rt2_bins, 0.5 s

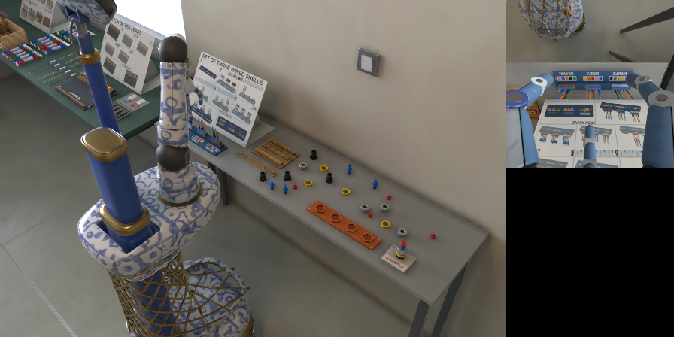R 362 305 973, 2 -1 -100, 51 86 0, 119, tips 0 -68 147, 58 34 147, -59 34 147. Base. Camera -623 -1099 2099, 52 55 -66, 70 -72 -4

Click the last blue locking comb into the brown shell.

0 123 134 132 128 130 127 41 128 128 128 128 128 128 128 128 128 128 128 128
